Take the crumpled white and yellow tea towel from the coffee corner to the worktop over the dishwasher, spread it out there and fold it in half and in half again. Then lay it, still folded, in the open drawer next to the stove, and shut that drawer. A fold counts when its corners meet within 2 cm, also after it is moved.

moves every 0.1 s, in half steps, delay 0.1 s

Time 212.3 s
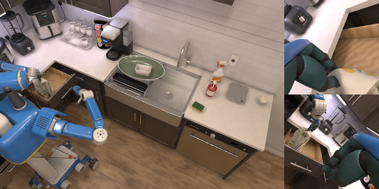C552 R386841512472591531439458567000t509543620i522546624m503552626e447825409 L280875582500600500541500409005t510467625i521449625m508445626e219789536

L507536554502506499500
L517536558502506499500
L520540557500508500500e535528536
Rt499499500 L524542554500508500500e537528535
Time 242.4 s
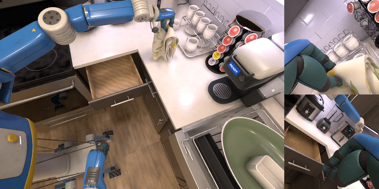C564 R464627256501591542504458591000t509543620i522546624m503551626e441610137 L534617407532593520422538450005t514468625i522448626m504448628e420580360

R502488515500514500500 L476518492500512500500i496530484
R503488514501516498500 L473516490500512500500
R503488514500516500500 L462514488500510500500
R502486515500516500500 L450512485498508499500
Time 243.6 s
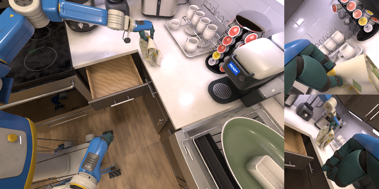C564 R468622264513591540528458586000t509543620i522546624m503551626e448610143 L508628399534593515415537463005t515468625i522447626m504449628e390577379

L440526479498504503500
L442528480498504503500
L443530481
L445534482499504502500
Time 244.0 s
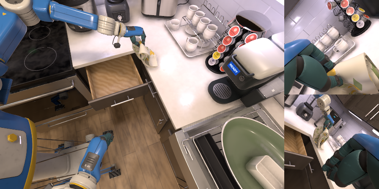C564 R468622264513591540528458586000t509543620i522546624m503551626e448611144 L497634396532594513413535465005t515468625i522447626m504449628e380577382

L448538481500504504500e466496505
L451538481
L451540481498502503500
L450540483498502503500
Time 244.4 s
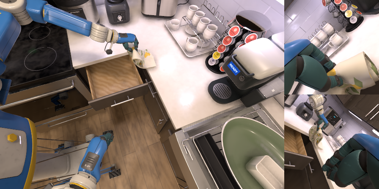C564 R468622264513591540528458586000t509543620i522546624m503551626e448610144 L487642392531594512412533466005t516468625i522447626m504449628e372577384

L456534484498504503500
L464528487
L478516491
L490504494
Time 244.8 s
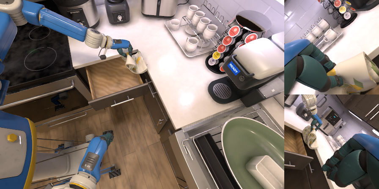C564 R468622264513591540528458586000t509543620i522546624m503551626e448611144 L478649390529595510411531467005t516468625i522447626m504449628e366578384

hold
hold
hold
hold
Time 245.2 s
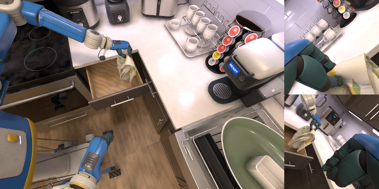C564 R468622264513591540528458586000t509543620i522546624m503551626e448611144 L478650389529595510411531467005t516468625i522447626m504449628e365578384

L498496499
L500496500
hold
hold
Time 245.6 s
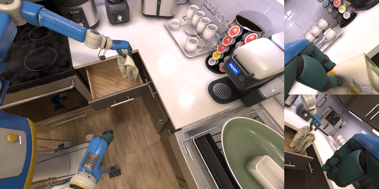C564 R468622264513591540528458586000t509543620i522546624m503551626e448611144 L478650390529595510411531467005t516468625i522447626m504449628e365578384

hold
hold
hold
hold
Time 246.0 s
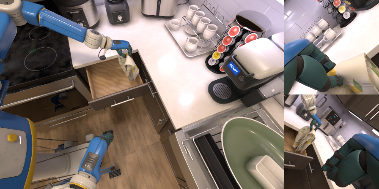C564 R468622264513591540528458586000t509543620i522546624m503551626e448611144 L478650390529595510411531467005t516468625i522447626m504449628e366578384

hold
hold
hold
hold
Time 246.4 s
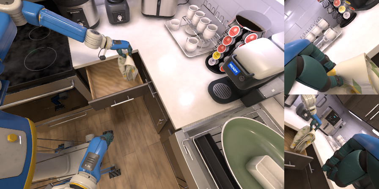C564 R468622264513591540528458586000t509543620i522546624m503551626e448611144 L478650390529595510411531467005t516468625i522447626m504449628e366578384

hold
hold
hold
hold
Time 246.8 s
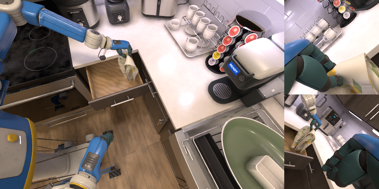C564 R468622264513591540528458586000t509543620i522546624m503551626e448611144 L478650390529595510411531467005t516468625i522447626m504449628e366578384

hold
hold
hold
hold
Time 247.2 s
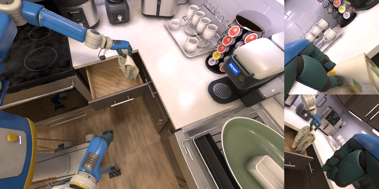C564 R468622264513591540528458586000t509543620i522546624m503551626e448611144 L478650390529595510411531467005t516468625i522447626m504449628e366578384

hold
Rt499501500
hold
hold
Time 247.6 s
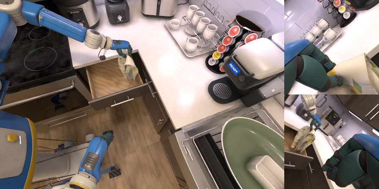C564 R468622264513591540528458586000t509543620i522546624m503552626e448611144 L478650390529595510411531467005t516468625i522447626m504449628e366578384

Rt499500500
hold
hold
hold
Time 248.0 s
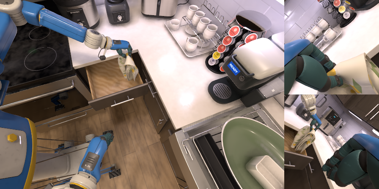C564 R468622264513591540528458586000t509543620i522546624m503552626e448611144 L478650390529595510411531467005t516468625i522447626m504449628e366578384

hold
hold
hold
hold
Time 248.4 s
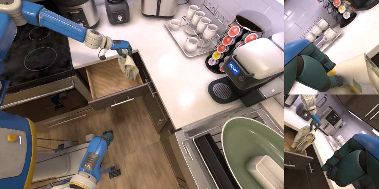C564 R468622264513591540528458586000t509543620i522546624m503552626e448611144 L478650390529595510411531467005t516468625i522447626m504449628e366578384

hold
hold
hold
hold
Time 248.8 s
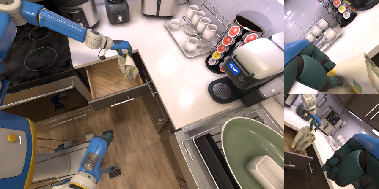C564 R468622264513591540528458586000t509543620i522546624m503552626e448611144 L478650390529595510411531467005t516468625i522447626m504449628e366578384

hold
hold
hold
hold
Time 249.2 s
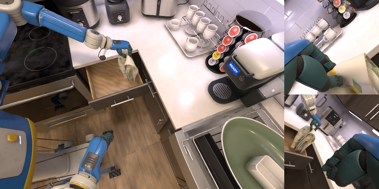C564 R468622264513591540528458586000t509543620i522546624m503552626e448611144 L478650390529595510411531467005t516468625i522447626m504449628e366578384

hold
hold
hold
Rt499499500
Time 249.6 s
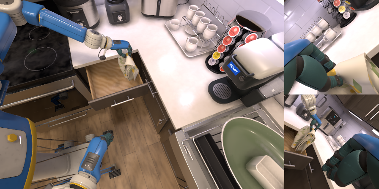C564 R468622264513591540528458586000t509543620i522546624m503552626e448611144 L478650390529595510411531467005t516468625i522447626m504449628e366578384

hold
hold
hold
hold
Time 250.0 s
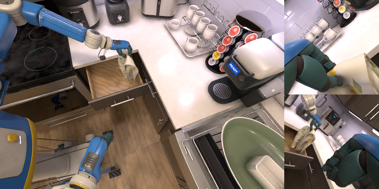C564 R468622264513591540528458586000t509542620i522546624m503552626e448611144 L478650390529595510411531467005t516468625i522447626m504449628e366578384

hold
hold
Rt499500500
hold
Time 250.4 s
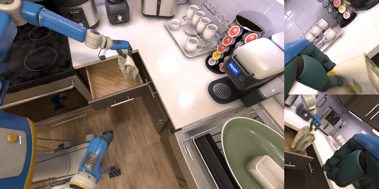C564 R468622264513591540528458586000t509542620i522546624m503552626e448611144 L478650390529595510411531467005t516468625i522447626m504449628e366578384

hold
hold
hold
hold
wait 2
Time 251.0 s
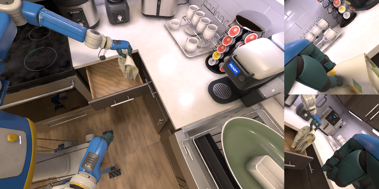C564 R468622264513591540528458586000t509543620i522546624m503552626e448611144 L478650390529595510411531467005t516468625i522447626m504449628e366578384

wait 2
L498492496
L498478496
L497460498
L497436498501498498500
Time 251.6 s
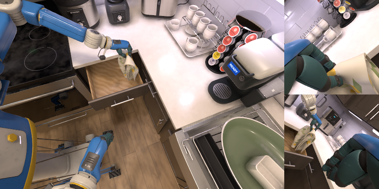C564 R468622264513591540528458586000t509543620i522546624m503552626e448611144 L478648389529595510411531467005t516468625i522447626m504449628e365578384

L498418496502496497500
L503406495504496493500
L510400499504496490500
L522404502504496490500
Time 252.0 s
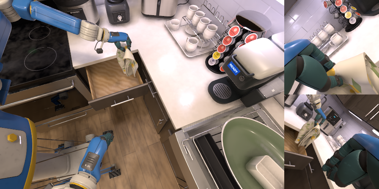C564 R468622264513591540528458586000t509543620i522546624m503552626e448611144 L478634389531594512412533466005t516468625i522447626m504449628e362573383

L535414508504494490500
L554432512505494489500e542494498
L570450520506496487500e556500497
L583468526507496485500
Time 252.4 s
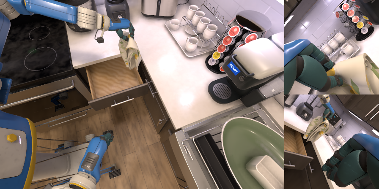C564 R468622264513591540528458586000t509543620i522546624m503552626e448611144 L485617391537592516416540463005t515468625i522447626m504449628e364570383

L591482529507496485500
L599490531507494488500
L602496533507494488500
L604498534505496489500
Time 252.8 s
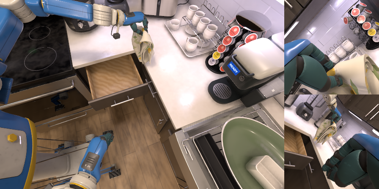C564 R468622264513591540528458586000t509543620i522546624m503552626e448611144 L504613398544588520421548463005t515468625i522447626m504448628e380574381

L605500535505500489500e606530463
L605500535506500490500e610528449
L602504533506500490500e617530434
L583510526505500492500
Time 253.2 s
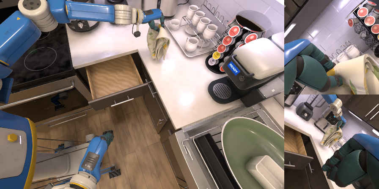C564 R468622264513591540528458586000t509543620i522546624m503552626e448610144 L526614405549584523424554463005t515468625i522447626m504448628e401579374

L563512520
L526522511
L488530500500502500500e498522503
L453544489498504503500e449516544
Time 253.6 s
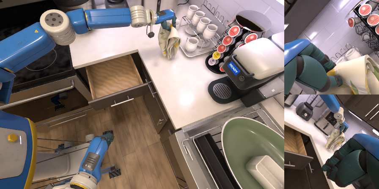C564 R468622264513591540528458586000t509543620i522546624m503552626e448610144 L540618409551582524426557464005t515468625i522447626m504448628e418585363

L432546481497504505500
L422550477497506508500
L422550477496506510500
L425556477496506510500
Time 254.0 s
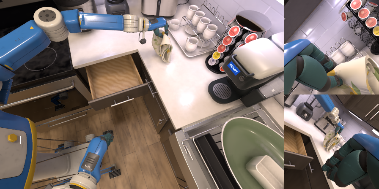C564 R468622264513591540528458586000t509543620i522546624m503552626e448610144 L529627406549585522423553465005t515468625i522447626m504448628e405587373

L427558473496506510500
L427560473496506510500
L429560474495506508500
L429564477495504508500
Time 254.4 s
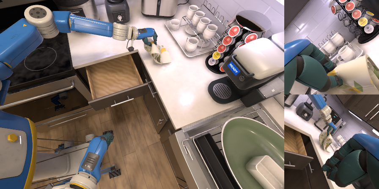C564 R468622264513591540528458586000t509543620i522546624m503552626e448610144 L514639402544588518418547467005t515468625i522447626m504449628e391590380

L430564475496506510500
L432566476496504510500e458508511
L437564477496502510500
L442562480496500510500
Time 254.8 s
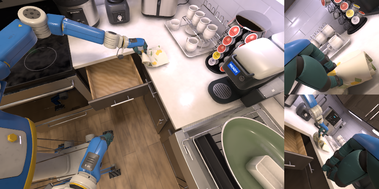C564 R468622264513591540528458586000t509543620i522546624m503552626e448611144 L500653397539591514415541468005t516468625i522447626m504449628e381593383

L449556480496500510500
L460542484497500508500
Rt499501500 L470532488
L482516491
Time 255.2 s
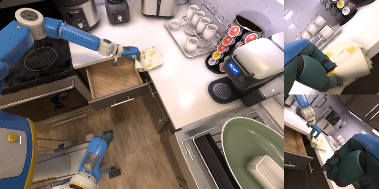C564 R468622264513591540528458586000t509543620i522546624m503552626e448611144 L490665394533594512412535468005t515469625i522448626m504449627e375595384

L492506495
Rt499500500
hold
hold
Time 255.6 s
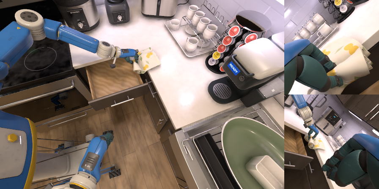C564 R468622264513591540528458586000t509543620i522546624m503552626e448611144 L488668393533594512412535468005t515469625i522448626m504449627e374597384

hold
L485510493498500503500
L471524489499500506500
L461536487497500508500
L456538487497500508500
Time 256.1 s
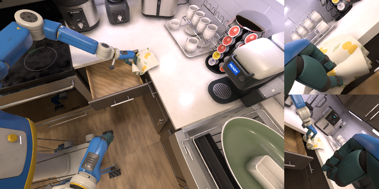C564 R468622264513591540528458586000t509543620i522546624m503552626e449611144 L484671392530595511411532467005t515469625i522448626m504449627e373597384

L455542486496500510500
L457544485496500510500
L460544484496502510500
L461546487496502510500
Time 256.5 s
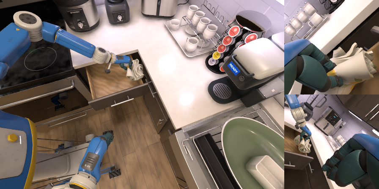C564 R468622264513591540528458586000t509543620i522546624m503552626e448611144 L476681389524597509409526467005t515469625i522448626m504449627e369599385

L461546487496500510500
L462546486497500508500e494514499
L465542488497500508500e494512499
L471536489499500506500e498508499
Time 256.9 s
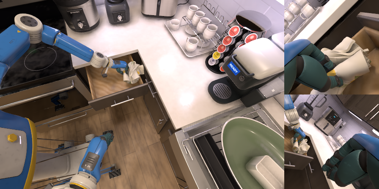C564 R468622264513591540528458586000t509543620i522546624m503552626e448611144 L468690387519598506408520467005t515469625i522448626m504450627e367602385

L481520493e503506499
Le503504499
L498496499499500502500
hold
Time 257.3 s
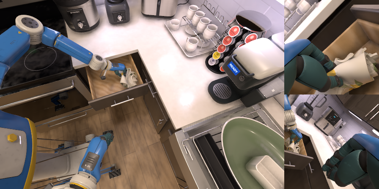C564 R468622264513591540528458586000t509543620i522546624m503552626e448611144 L465695386517598506408518466005t515469625i522448626m504450627e367603384

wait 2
Rt499499500m500498499
hold
L489498495
L474502489501500503500
L458506483500500504500
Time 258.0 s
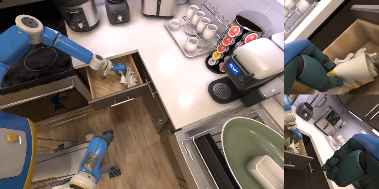C564 R468622264513591540528458586000t509542620i522546624m503552626e448610144 L465695386516598505408517466005t515469625i522448626m504450627e366603385

L452508482
L451508481498500503500
Rt499500500 L449510480497500505500
L449510480499500506500
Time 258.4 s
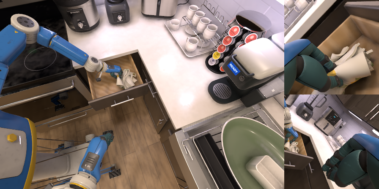C564 R468622264513591540528458586000t509542620i522546624m503552626e448610144 L456697382514599505407515466005t515469625i522448626m504450627e361602385

L449512480499500506500
L451512481497500508500
L451512481497500508500
L451512481497500508500
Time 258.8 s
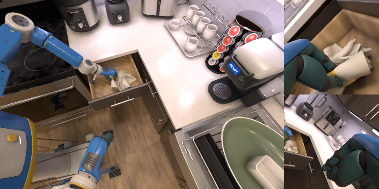C564 R468622264513591540528458586000t509542620i522546624m503552626e448610144 L446700379510599504407511466005t515469626i522449626m504450627e356601385

L451514481497500508500
L449514480497500508500
L448512481496500510500
L452510482495500508500e488488500
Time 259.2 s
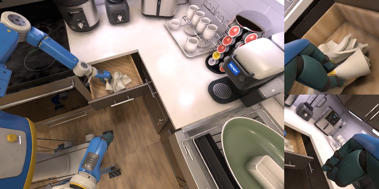C564 R468622264513591540528458586000t509542620i522546624m503552626e448610144 L436703375505600502406506466005t515470626i521449626m504450627e352599385

L458510483496500507500e493490500
L471506486499500506500e493494500
L484502492e500498500
Rt499501500 L493500496500500500500e500500500
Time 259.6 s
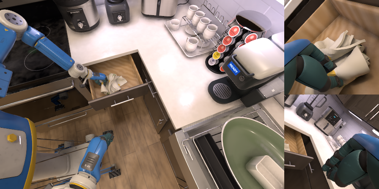C564 R468622264513591540528458586000t509542620i522546624m503552626e448611144 L428705372501600500406500465005t515470626i521449626m504450627e350598385

Le502496501
hold
hold
hold
